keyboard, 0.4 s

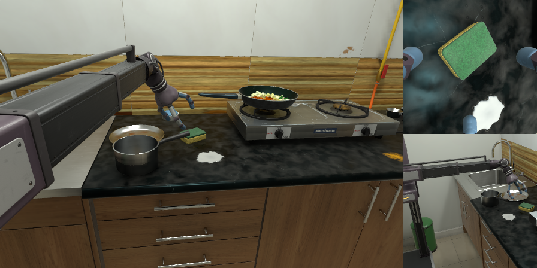R -72 350 935, 44 83 33, 85 -28 -44, 107, tips 0 -62 147, 53 31 147, -53 31 147. Camera 462, 1 41 91, 100 -3 0

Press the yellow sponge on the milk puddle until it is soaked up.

> f40 s1
